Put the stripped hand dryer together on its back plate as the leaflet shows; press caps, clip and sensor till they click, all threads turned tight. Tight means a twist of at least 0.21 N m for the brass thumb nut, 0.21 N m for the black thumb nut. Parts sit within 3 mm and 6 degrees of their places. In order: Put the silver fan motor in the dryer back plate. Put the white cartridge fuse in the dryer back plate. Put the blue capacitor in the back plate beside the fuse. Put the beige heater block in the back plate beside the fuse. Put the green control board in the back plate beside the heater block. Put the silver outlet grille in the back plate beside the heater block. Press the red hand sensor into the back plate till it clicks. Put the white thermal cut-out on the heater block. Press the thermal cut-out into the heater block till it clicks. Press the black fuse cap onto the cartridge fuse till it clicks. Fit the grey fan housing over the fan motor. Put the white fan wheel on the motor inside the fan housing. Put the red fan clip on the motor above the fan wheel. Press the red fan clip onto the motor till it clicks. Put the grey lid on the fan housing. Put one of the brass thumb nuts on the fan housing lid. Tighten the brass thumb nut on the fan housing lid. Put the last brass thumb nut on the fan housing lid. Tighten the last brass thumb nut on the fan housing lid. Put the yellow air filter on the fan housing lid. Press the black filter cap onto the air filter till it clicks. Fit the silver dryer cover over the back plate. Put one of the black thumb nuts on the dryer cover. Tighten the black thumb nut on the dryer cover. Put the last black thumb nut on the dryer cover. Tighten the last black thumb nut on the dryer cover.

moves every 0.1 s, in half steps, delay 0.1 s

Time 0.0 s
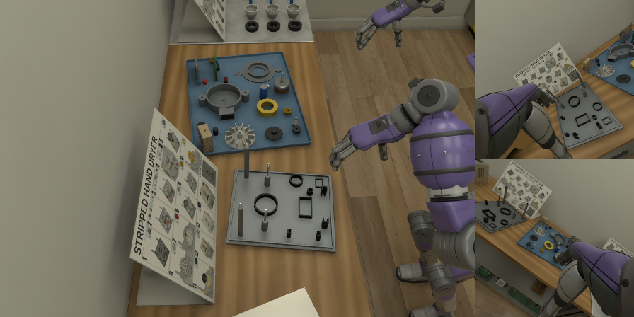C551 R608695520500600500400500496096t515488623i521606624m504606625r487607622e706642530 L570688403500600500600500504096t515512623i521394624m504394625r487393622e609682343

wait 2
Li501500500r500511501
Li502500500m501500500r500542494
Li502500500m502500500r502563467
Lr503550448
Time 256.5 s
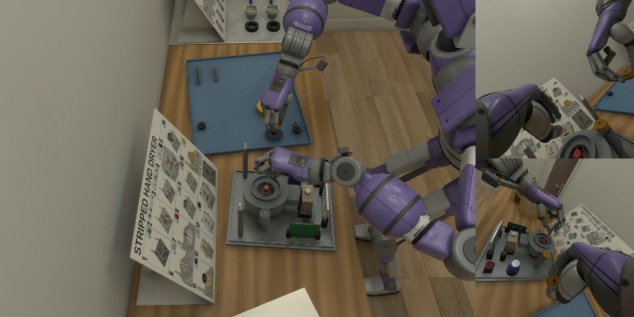C551 R527714455502600498443500418020t515529624i524563625m506564625r490542556e566660546 L517713410446582520577557472012t515467624i523440625m506440625r490460566e615692341

B506536501
B506539501
B506540501
B507541501
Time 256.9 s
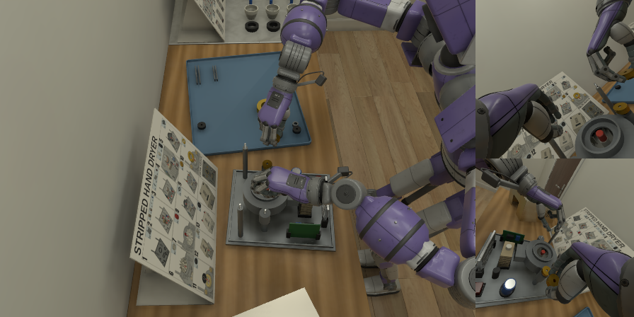C551 R525714440502600498443500418020t515529624i524563625m506564625r490542556e564660531 L514713395446582520577557472012t515467624i523440625m506440625r490460566e613692326

B507540501
B507540501
B507539501
B507539501
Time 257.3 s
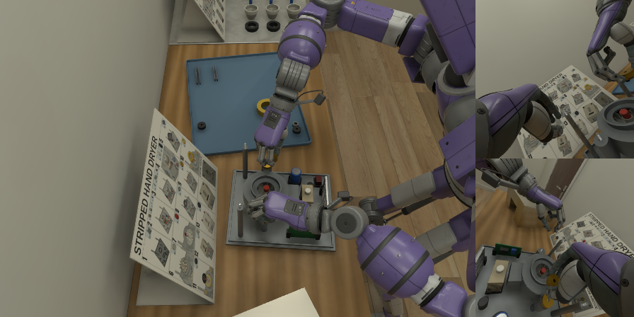C551 R522714423502600499443500418020t515529624i524563625m506564625r490542556e561660514 L512713378446582520577557472012t515467624i523440625m506440625r490460566e611692310

B506538501
B505535501
B505533501
B505530501
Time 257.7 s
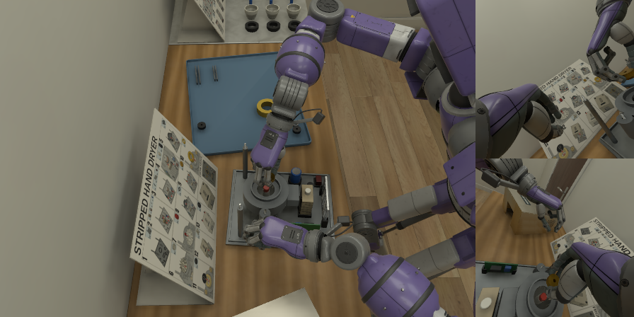C551 R519714407502600499443500418020t515529624i524563625m506564625r490542556e558660498 L509713362446582519577557473012t515467624i523440625m506440625r490460566e608692294

B505526501
B504523501
B503519500
B502515500
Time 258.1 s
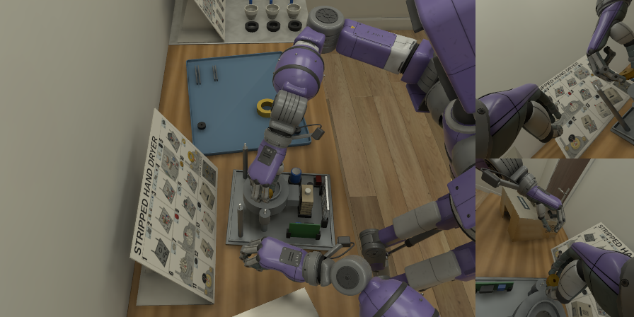C551 R518714395502600499443500418020t515529624i524563625m506564625r490542556e556660487 L508713351446582519577557473012t515467624i523440625m506440625r490460566e607692283

B502510500
B501506500
hold
hold
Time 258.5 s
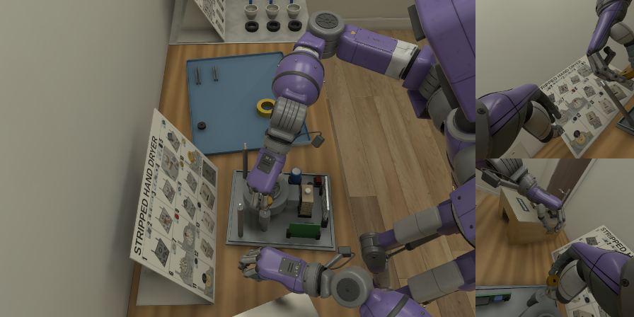C551 R517714390502600499443500418020t515529624i524563625m506564625r490542556e555660482 L507713346446582519577558473012t515467624i523440625m506440625r490460566e606692278

hold
hold
hold
R499520506
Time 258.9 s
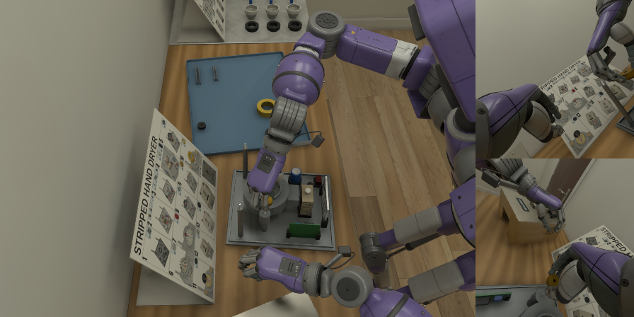C551 R517714391502600498443500418020t515529624i524563625m506564625r490542556e555660482 L507713346446582519577557473012t515467624i523440625m506440625r490460566e606692278

R500538512
R500550512
R500546507500502500500
R499530503
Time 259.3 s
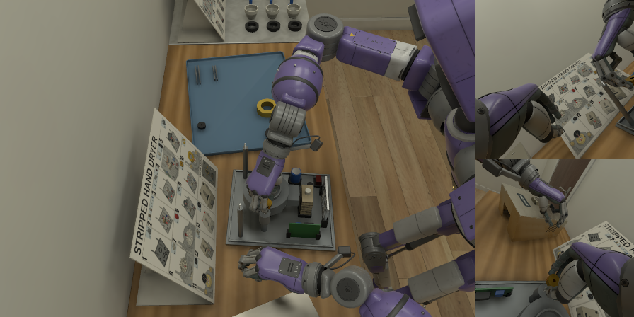C551 R517720392502600498443500418020t515529624i524563625m506564625r490542556e556664483 L507713346446582519577557473012t515467624i523440625m506440625r490460566e606692278

hold
hold
hold
hold
R501502502501498502500
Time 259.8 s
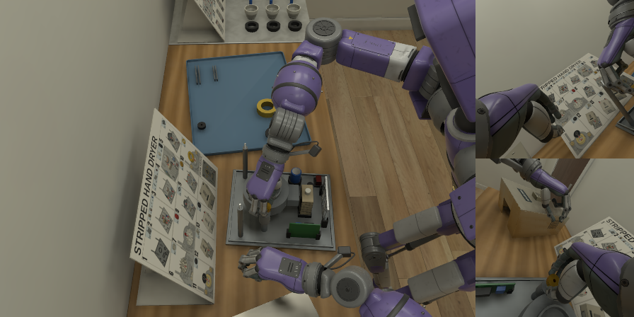C551 R517724393502600499443500418020t515529624i524563625m506564625r490542556e556666483 L507713346446582519577558473012t515467624i523440625m506440625r490460566e606692278

R499506503t501512497m500496499r500501500
R499508503501500502500
R500508500
R500508500
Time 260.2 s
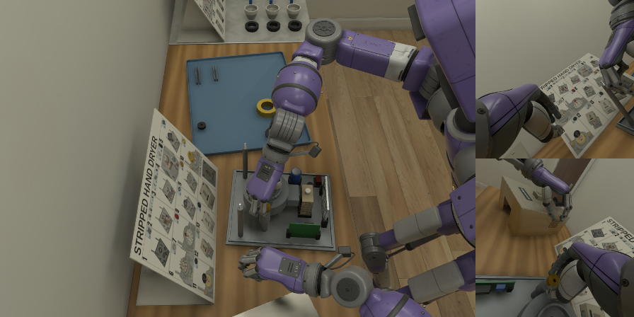C551 R517725393501600499443500418020t515529624i524563625m506565625r490543556e556666483 L507713346446582519577557473012t515467624i523440625m506440625r490460566e606692278

R500508500
R500506500
R500506500
hold
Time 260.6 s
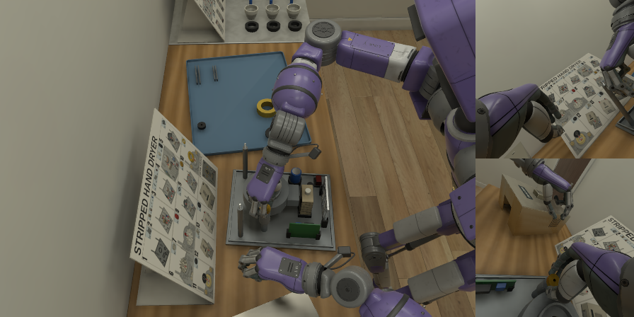C551 R517726393501600499443500418020t515529624i524563625m506565625r490543556e556667483 L507713346446582519577557473012t515467624i523440625m506440625r490460566e606692278

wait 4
R500500500
hold
R500502500
hold
hold
R500500500500518500500t502514496i499492498m499494498
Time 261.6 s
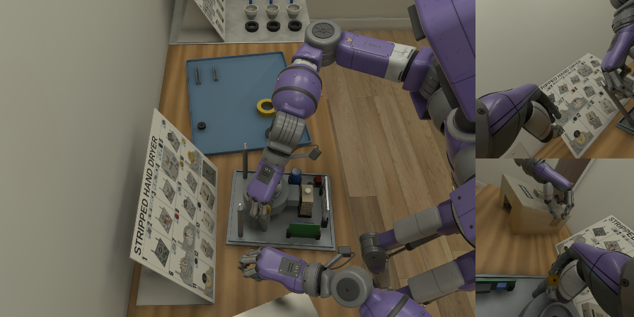C551 R517727393501600499443500418020t515529624i524563625m506565625r490543556e556667483 L507713346446582519577558473012t515467624i523440625m506440625r490460566e606692278

R500502500500542500500t503523492i498488496m499490496
R500502500500568500500t504527489i498486495m499487495e490500480
R499500498500584500500i498486495
R499500498501576502500t503526490
